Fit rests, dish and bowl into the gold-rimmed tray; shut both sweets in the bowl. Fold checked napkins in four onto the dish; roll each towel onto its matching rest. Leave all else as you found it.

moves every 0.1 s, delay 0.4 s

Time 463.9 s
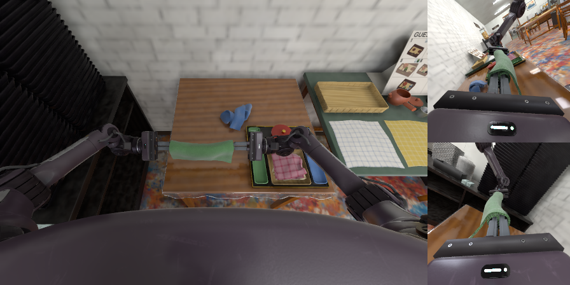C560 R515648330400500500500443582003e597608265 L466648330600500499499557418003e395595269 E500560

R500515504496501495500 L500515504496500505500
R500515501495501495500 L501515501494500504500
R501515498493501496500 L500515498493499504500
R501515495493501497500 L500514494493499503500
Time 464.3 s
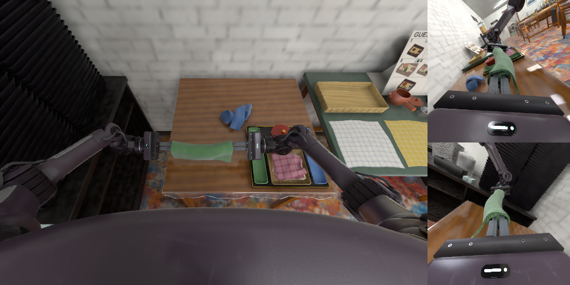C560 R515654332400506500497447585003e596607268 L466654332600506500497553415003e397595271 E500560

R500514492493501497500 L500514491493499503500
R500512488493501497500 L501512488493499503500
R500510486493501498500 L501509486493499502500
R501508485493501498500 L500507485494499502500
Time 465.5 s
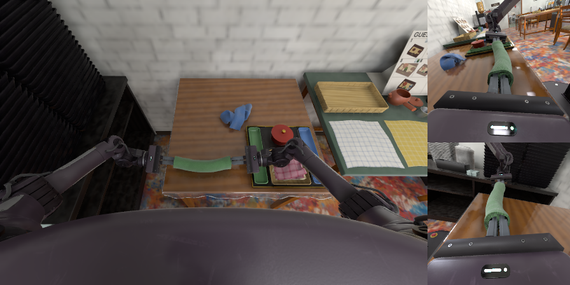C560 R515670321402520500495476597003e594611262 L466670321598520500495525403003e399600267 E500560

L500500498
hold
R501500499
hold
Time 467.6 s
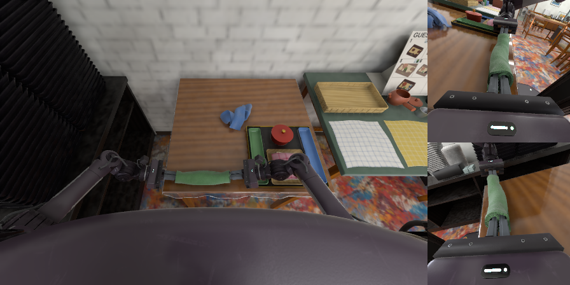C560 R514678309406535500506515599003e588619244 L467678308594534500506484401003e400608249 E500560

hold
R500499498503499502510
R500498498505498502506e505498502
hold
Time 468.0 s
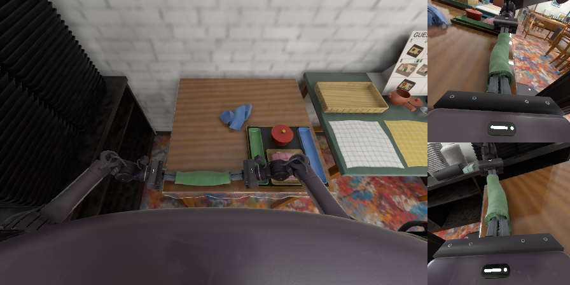C560 R514678308407536500506516599003e587620244 L467678308594534500506484401003e400609249 E500560

R501499500501500501500
hold
hold
hold
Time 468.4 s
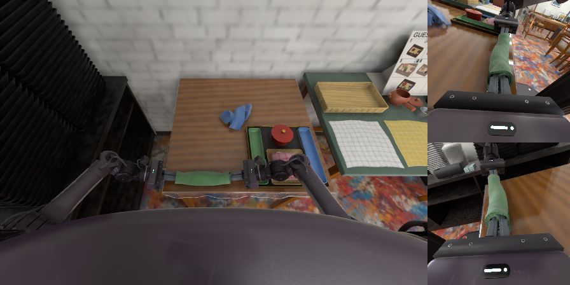C560 R514678308406535500504512599006e588619244 L467678308594534500506484401003e400609249 E500560

hold
R503499499501500501500
R507497499502499501500e508496503
R511496499503499500500e514493504
R514495500504499500500e514493502
R515495499505498499500
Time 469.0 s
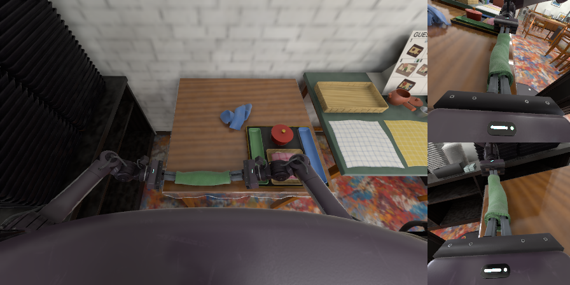C560 R514678308406535500504512599008e588619244 L467678308594534500506484401003e400609249 E500560

R515494499505498497500
R514493499505498496500
R513492499505498495500
R511490499505498494500
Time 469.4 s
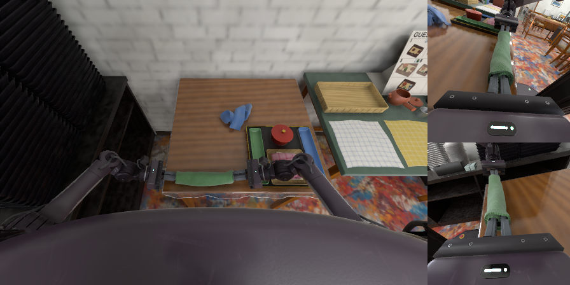C560 R518676308406535500503507600008e593617244 L467678308594534500506484401003e400609249 E500560

R508488499504498493500
R506488499504497493500
R506488499504497493500e502498496
R505490499503498494500e496502495
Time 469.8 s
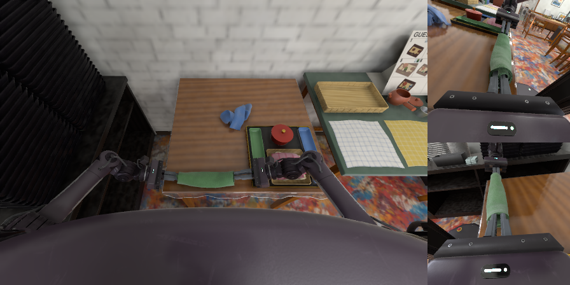C560 R524674308408540500500500600008e598614242 L467678308594534500506484401003e400609249 E500560

R503493499503499496500e495504497
Re497502499
hold
hold
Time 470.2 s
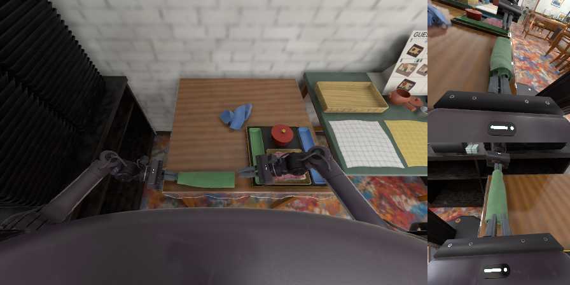C560 R528669308413550500496493600008e601612239 L467678308594534500506484401003e400609249 E500560

hold
hold
hold
hold
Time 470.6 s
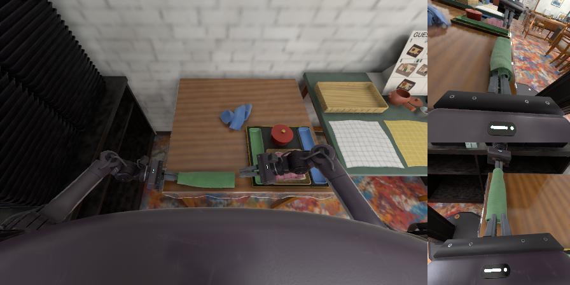C560 R528667308415553500495491599008e599613238 L467678308594534500506484401003e400609249 E500560

R500499499
hold
hold
L505500499503501500500
L509499499505502500500
L507499499
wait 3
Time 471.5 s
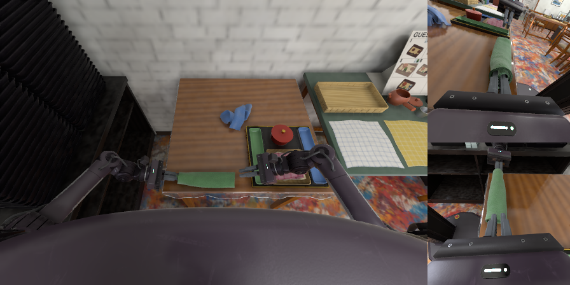C560 R528667308415553500495491599008e599613237 L468678308594534500506486401003e400609249 E500560

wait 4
L499500499501500500510
L499500499501500500506
hold
hold
L501499499500500500495
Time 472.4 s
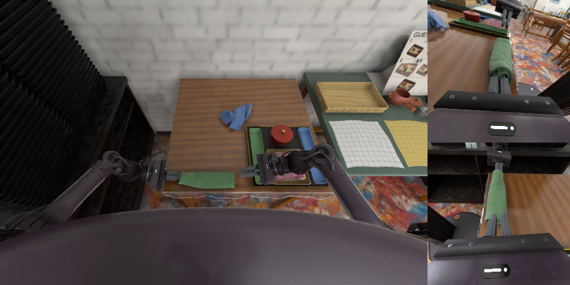C560 R528667308415553500495491599008e599613237 L470678308594534500504488401003e400609249 E500560

hold
L500499500500500500504
hold
hold
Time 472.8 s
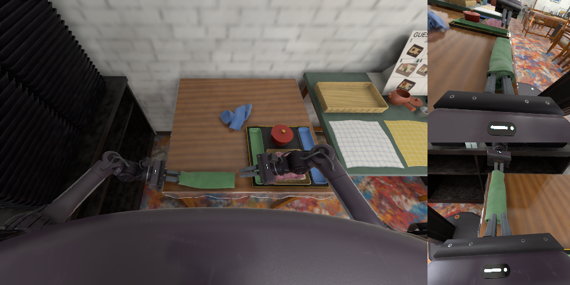C560 R528667308415553500495491599008e599613237 L469678308594534500504489401012e400609249 E500560

hold
hold
hold
hold
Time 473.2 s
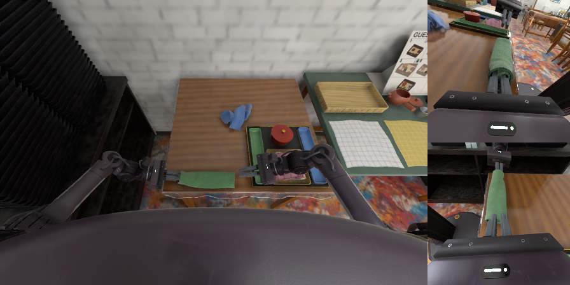C560 R528667308415553500495491599008e599613237 L469678308594534500504489401005e400609249 E500560

L496498499502501500500
L492497499504502500500
L487496499505502500500
L485495499506502500500
L483494499506502500500
L483494499506502499500
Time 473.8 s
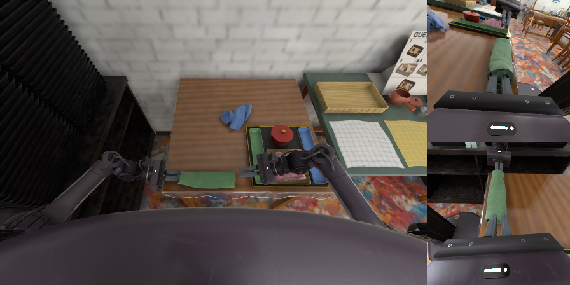C560 R528667308415553500495491599008e599613237 L469678308594534500504490401007e400609249 E500560

L484494499505502498500e491491506
L484494500504501498500e490489509
L483495500504501497500e491488511
L484495499504501496500e493489513
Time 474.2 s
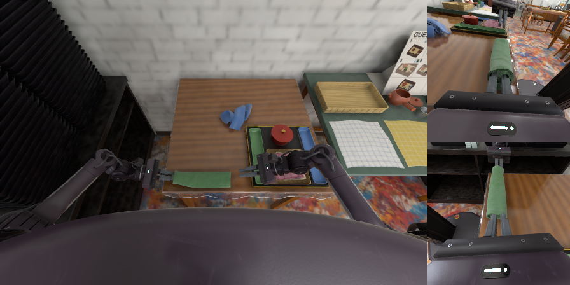C560 R528667308415553500495491599008e599613237 L462676308594534500501498400007e397606249 E500560

L487495499503501497500e495492511
L491496499502501498500e498494509
L496498499e499497506
hold
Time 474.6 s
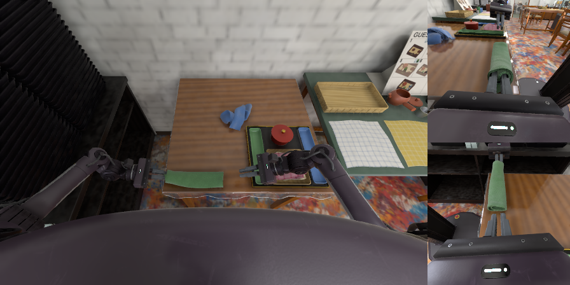C560 R528667308415553500495491599008e600613237 L455674308595531500499505400007e393602252 E500560

hold
hold
hold
hold
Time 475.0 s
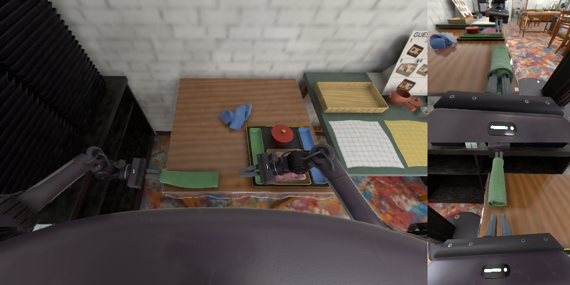C560 R528667308415553500495491599008e600613237 L450673308596527500498509400007e391599255 E500560

hold
L502499498
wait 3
R498499499503498498540e504497504
R497498499507495497540e509493505
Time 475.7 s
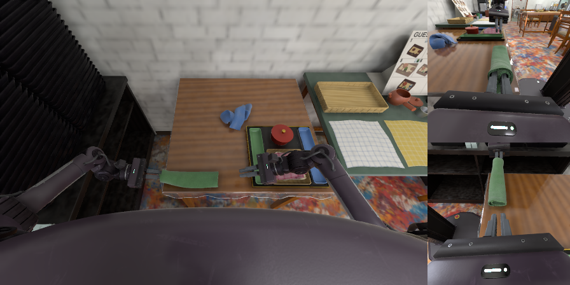C560 R528667308415553500495491599008e600613237 L451673308596527500498509400007e391599255 E500560

R496498498510493495540
R495498498512492494540
R494497498513491494540
R494497498513490494540
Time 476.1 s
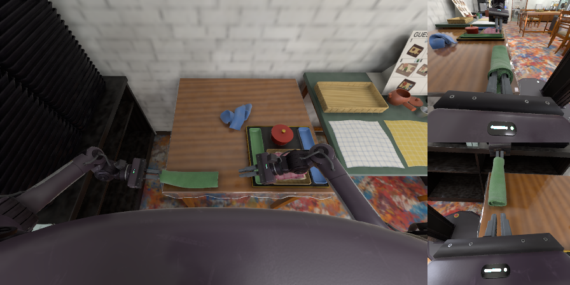C560 R528667308416555500492488599008e600613238 L451673308596527500498509400007e391599255 E500560

R494497498512489493540
R494497498512489493540
R494498498512489493500
R494498498512489494500
